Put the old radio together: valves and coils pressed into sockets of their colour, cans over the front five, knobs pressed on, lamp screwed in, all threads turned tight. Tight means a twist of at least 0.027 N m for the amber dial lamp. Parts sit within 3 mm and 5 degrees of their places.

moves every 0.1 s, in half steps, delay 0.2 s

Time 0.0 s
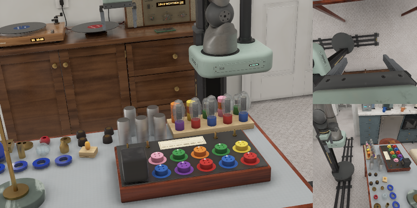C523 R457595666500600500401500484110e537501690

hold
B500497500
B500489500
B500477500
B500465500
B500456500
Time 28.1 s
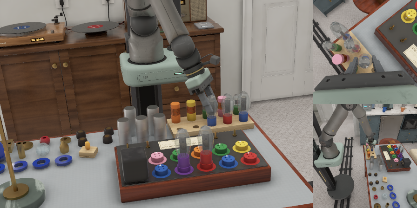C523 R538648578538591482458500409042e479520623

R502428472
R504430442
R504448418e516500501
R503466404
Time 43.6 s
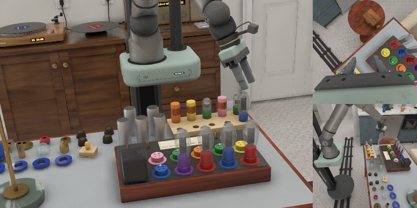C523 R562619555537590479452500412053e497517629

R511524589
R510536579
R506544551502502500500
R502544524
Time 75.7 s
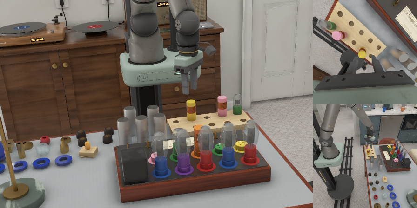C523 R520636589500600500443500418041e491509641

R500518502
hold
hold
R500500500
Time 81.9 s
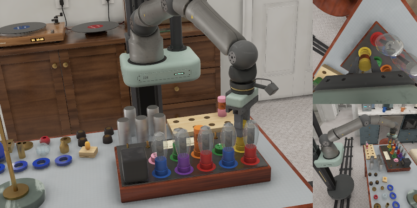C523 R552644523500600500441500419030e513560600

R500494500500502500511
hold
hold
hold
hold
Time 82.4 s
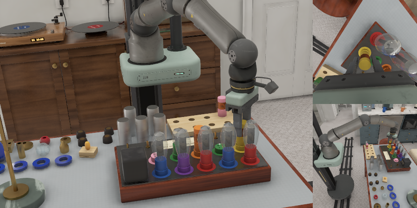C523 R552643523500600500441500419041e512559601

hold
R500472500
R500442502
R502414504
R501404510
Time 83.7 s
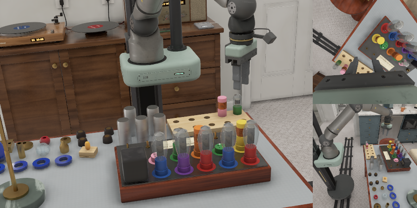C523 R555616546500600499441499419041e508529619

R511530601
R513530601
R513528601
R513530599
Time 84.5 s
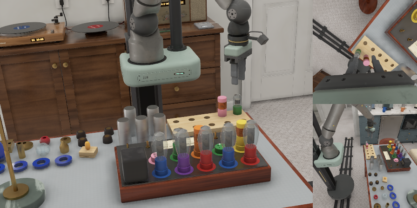C523 R561630590500600500442500419041e509515639

R501538510502500500500
R500520502
R500508498
R500502498
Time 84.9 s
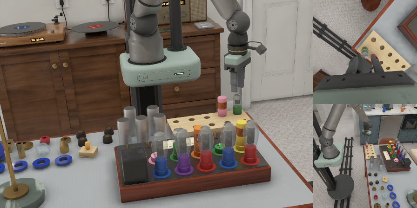C523 R562641599500600500443500418041e513516638

hold
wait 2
R500518500
R500538500
R500550500
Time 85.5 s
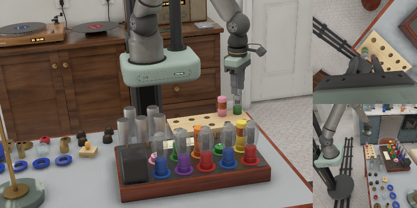C523 R562641598500600500443500418041e514517637

R500548502
R500540502
R500528500
R498514500
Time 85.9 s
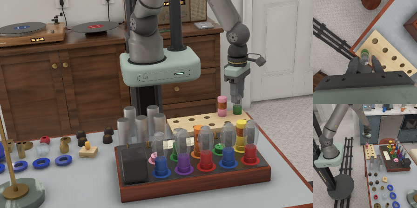C523 R562651598500600500443500418041e518521633

R500504500
hold
R500500500500500500460
hold
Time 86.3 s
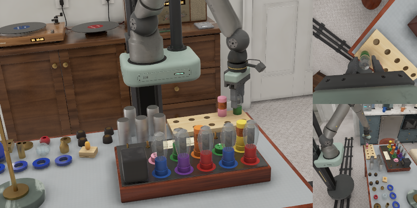C523 R562655599500600500443500418041e519523632

hold
hold
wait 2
R500474498
R498446494
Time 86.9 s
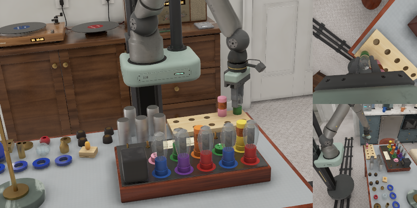C523 R562655599500600500443500418030e519523632

R492430475
R486430451
R477448428
R472468414
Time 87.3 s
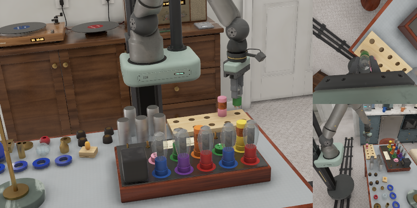C523 R560643595500600500443500418030e515519635

R471480406
R471480404500502500500
R471482406
R469482405
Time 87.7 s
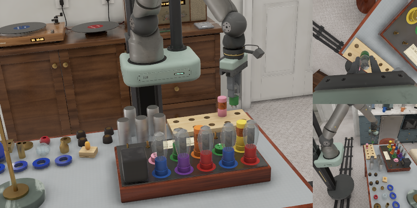C523 R554636576500600501443500418030e509520630

R469480405
R471480406
R471482406
R471482406
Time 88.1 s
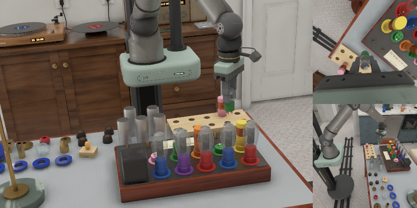C523 R548631555500600501442501418030e505526621

R471482408
R471486408498502500500
R474506416
R477530428
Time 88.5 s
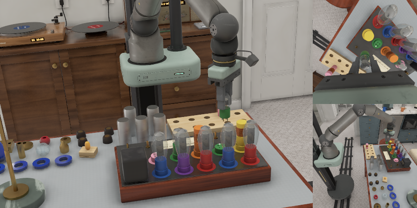C523 R541627534500600501442501419030e503536611

R487544455
R495546482
R500532498
R500518500
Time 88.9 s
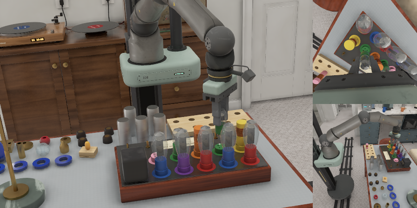C523 R537634521500600500441500419030e503551602

hold
hold
hold
hold
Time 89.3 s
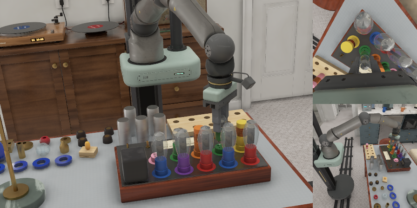C523 R537638521500600500441500419030e503553601

hold
R500506502
R500512502
R500516500
R500516500
R500522500
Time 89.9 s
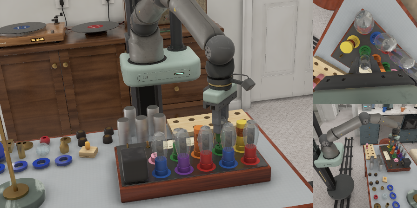C523 R537639521500600500441500419030e503553601

R500528500
R500536500
R500542500
R500542500
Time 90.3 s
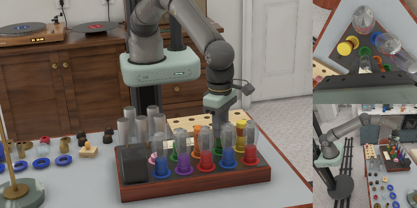C523 R537643521500600500441500419030e504555600

R500530500
R500514502
R500500502
R500496502
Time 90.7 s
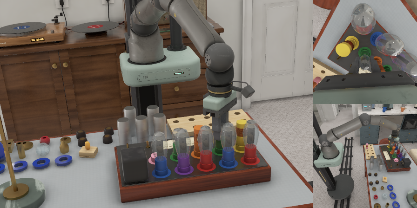C523 R537644521501600499441500419030e504556599

hold
hold
R500496502502500500511
hold
hold
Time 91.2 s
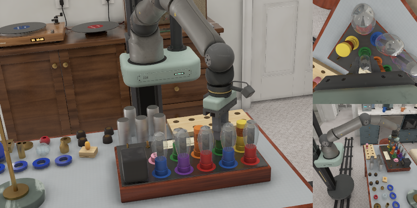C523 R537644521500600499441500419031e504555600

R500500500
hold
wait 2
R500474500
R500446502
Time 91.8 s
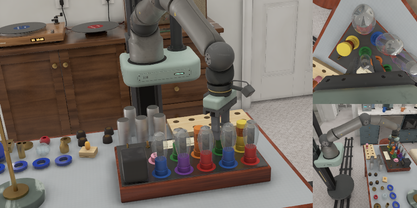C523 R537643521500600500441500419041e504555600

R503424514
R506418531
R508428557
R510450577
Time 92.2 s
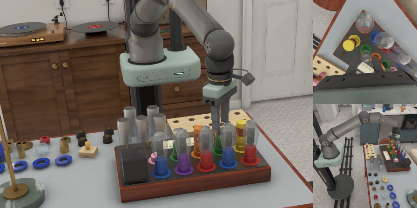C523 R537633522500600500441500419041e503549602

R513478591
R515498597
R515506599
R515508599
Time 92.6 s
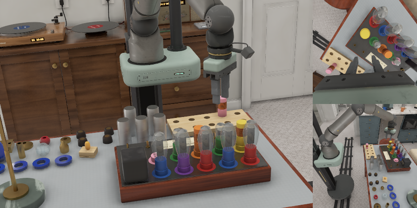C523 R540622538500600500441500419041e501532614

R515510599500498502500
R513512597
R513510597
R515510599
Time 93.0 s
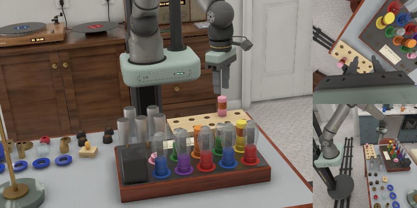C523 R543624560500600499442500419041e501520627

R515514599
R513522593502498500500
R512542579
R510560561
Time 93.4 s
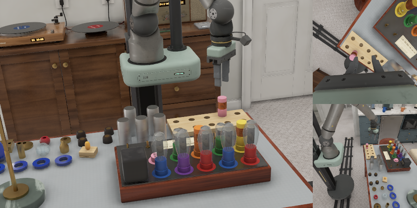C523 R546627582500600499442499419041e502512638

R505560536
R503550516
R500534504
R500518500
